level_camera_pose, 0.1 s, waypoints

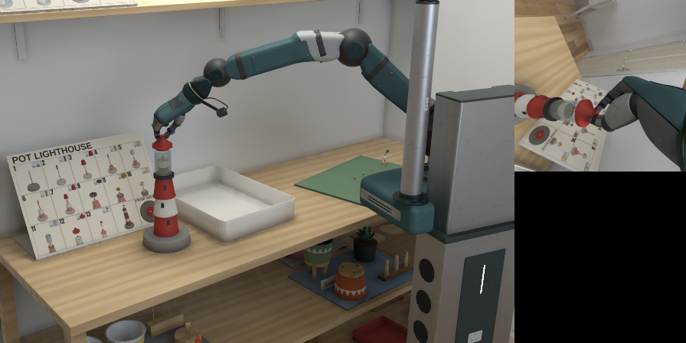R -258 505 1719, -34 82 46, -81 -1 -58, 2, tips 16 35 124, 16 58 125, 7 45 63. Base. Camera 833, 0 33 94, 100 0 0
R435626680466582546419499442002t500500500i500500500m500500500 B500500500

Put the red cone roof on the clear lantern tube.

R435627680466582546418498443000t501508498i501493498
